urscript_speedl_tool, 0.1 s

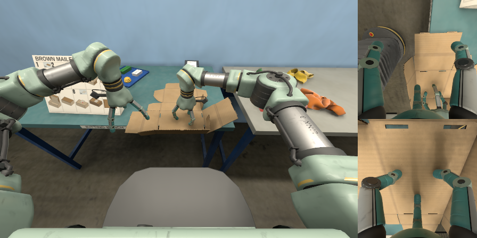R 36 472 446, 0 100 0, -49 0 -87, 74, tips 0 -45 147, 39 22 147, -38 22 147. L -221 379 362, 0 100 0, -48 0 88, 142, tips 0 82 146, 72 -41 147, -72 -41 146. Base. Head 0 47. Camera 489, 0 73 68, 100 0 0

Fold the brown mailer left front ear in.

speedl(in_tool([0.000, 0.000, 0.000, 0.00, 0.00, 0.00]), a=5) # right
rq_move(119) # right
set_thumb([0.000, 0.000, 0.000]) # right
set_index([0.000, 0.000, 0.000]) # right
set_middle([0.000, 0.000, 0.000]) # right
speedl(in_tool([0.152, -0.157, 0.031, -0.38, -0.21, -0.09]), a=5) # left
rq_move(0) # left
set_thumb([0.000, 0.000, 0.000]) # left
set_index([0.000, 0.000, 0.000]) # left
set_middle([0.000, 0.000, 0.000]) # left
set_base([0.000, 0.000, 0.00])
set_head([0.00, 0.00])
